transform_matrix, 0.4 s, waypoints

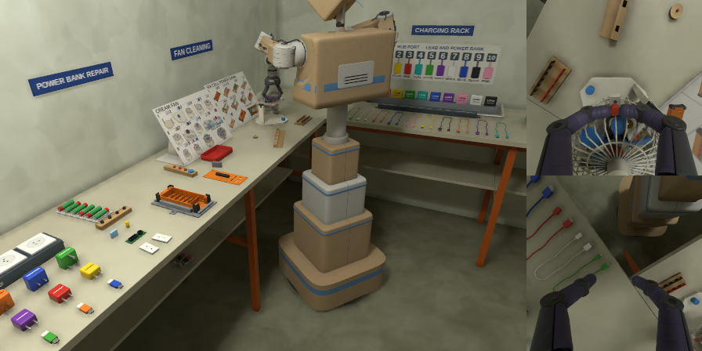R 310 -281 1047, 0 0 -100, 1 100 0, 52, tips 0 -35 146, 0 34 147. L 481 115 1000, 0 1 -100, 17 98 1, 10, tips 0 14 129, 0 -12 130. Base. Camera -1416 1046 1587, 81 -36 -46, -43 -90 -4
right matrix: -1.000 0.010 -0.002 0.310 0.010 1.000 -0.002 -0.281 0.002 -0.002 -1.000 1.047; gripper: 0.052; thumb: 0.000 -0.035 0.146; index: 0.000 0.034 0.147
left matrix: -0.985 0.173 -0.002 0.481 0.173 0.985 0.009 0.115 0.003 0.009 -1.000 1.000; gripper: 0.010; thumb: 0.000 0.014 0.129; index: 0.000 -0.012 0.130
base: 0.000 0.000 0.000

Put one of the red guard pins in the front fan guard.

right matrix: -1.000 0.010 -0.002 0.310 0.010 1.000 -0.002 -0.280 0.002 -0.002 -1.000 1.047; thumb: 0.000 -0.034 0.146
left matrix: -0.985 0.173 -0.002 0.480 0.173 0.985 0.009 0.115 0.003 0.008 -1.000 0.997; gripper: 0.000; thumb: 0.000 0.011 0.128; index: 0.000 -0.007 0.128
